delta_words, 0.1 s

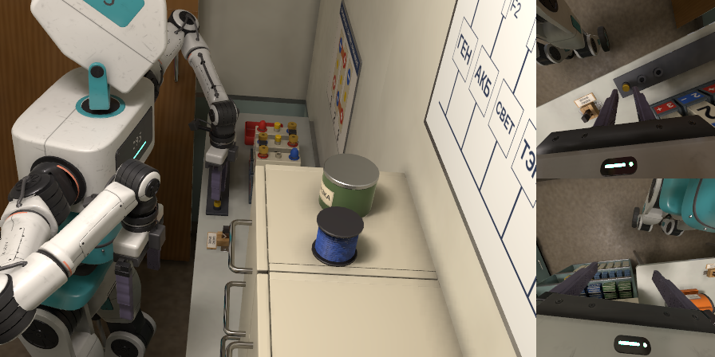R -158 965 938, 0 100 0, 23 0 97, 128. L -33 1182 1545, 0 100 0, 26 0 97, 34. Base. Camera 1253, 5 59 81, 100 -9 0

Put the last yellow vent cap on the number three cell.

R right 0 L down 12 away 1 B500500500
